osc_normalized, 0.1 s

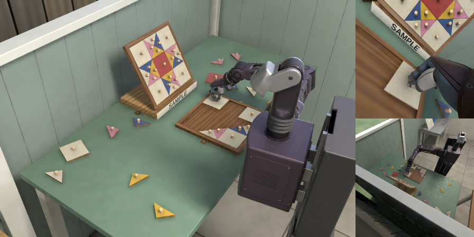R 387 -537 35, 0 0 -100, 97 -23 0, 4, tips 13 29 105, 20 44 106, 5 48 105, -8 35 51, -18 34 46. Base. Camera -9 779 1011, 32 -71 -63, -91 -41 1

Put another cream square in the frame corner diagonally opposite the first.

[0.002, -0.001, -0.006, 0.000, 0.000, 0.000, 1.00, 0.000, 0.000, 0.000, 0.000, 0.000, 0.000, 0.000, 0.000, 0.000, 0.000, 0.000, 0.000, 0.000, 0.000, 0.000, 0.000, 0.000, 0.000]
